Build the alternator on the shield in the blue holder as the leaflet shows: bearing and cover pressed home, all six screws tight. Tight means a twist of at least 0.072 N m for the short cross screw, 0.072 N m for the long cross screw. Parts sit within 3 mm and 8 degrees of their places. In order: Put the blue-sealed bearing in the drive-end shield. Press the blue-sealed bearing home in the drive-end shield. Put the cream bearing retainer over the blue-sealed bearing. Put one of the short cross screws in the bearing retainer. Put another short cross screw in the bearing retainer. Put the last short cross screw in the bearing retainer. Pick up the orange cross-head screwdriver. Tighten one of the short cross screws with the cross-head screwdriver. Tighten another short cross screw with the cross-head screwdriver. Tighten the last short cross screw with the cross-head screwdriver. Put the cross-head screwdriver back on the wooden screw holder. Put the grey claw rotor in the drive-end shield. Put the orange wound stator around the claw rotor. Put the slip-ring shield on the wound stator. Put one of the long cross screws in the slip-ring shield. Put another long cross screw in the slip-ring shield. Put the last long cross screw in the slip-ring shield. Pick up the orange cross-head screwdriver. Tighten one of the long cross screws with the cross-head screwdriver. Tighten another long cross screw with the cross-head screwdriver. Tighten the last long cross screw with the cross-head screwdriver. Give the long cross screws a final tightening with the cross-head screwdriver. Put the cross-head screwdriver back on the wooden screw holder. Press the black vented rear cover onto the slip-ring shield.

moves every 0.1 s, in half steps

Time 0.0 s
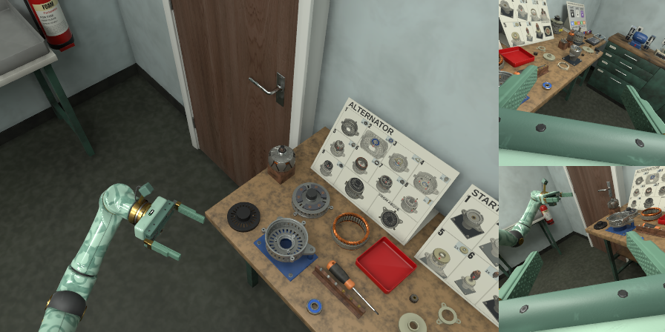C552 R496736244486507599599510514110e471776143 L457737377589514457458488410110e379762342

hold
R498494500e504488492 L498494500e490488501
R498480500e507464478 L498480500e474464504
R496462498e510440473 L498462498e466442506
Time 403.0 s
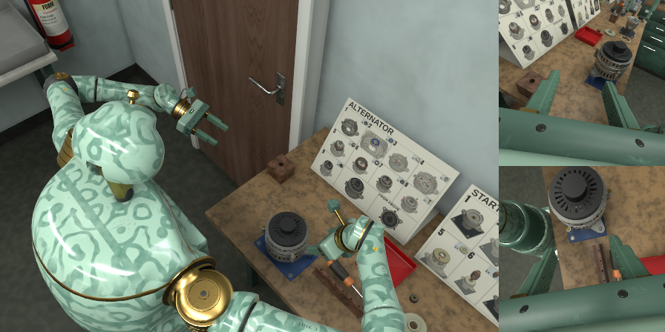C552 R539759385466585539576501565069e548696293 L471752473583536457454500411056e359708481

hold
hold
R498498500
hold
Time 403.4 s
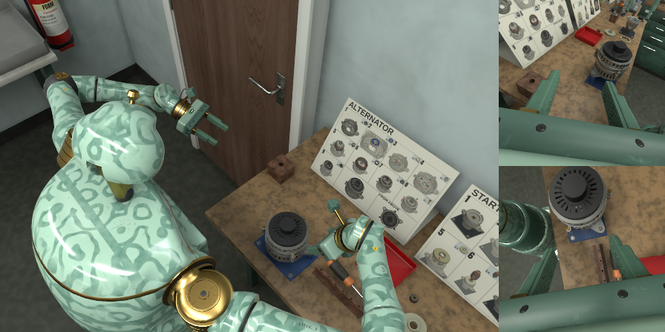C552 R539759385466585539576501565069e548696293 L471752473583536457454500411056e359708481

hold
R500500500
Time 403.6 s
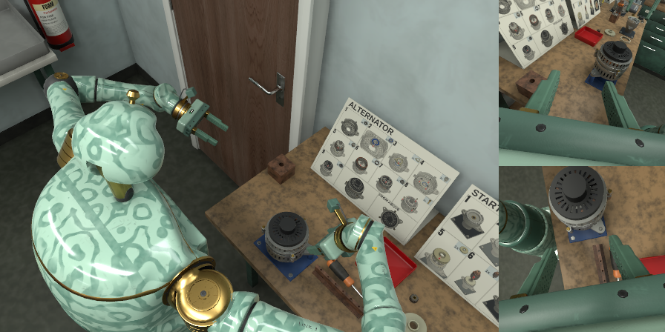C552 R539759385466585539576501565069e548696293 L471752473583536457454500411056e359708481

done
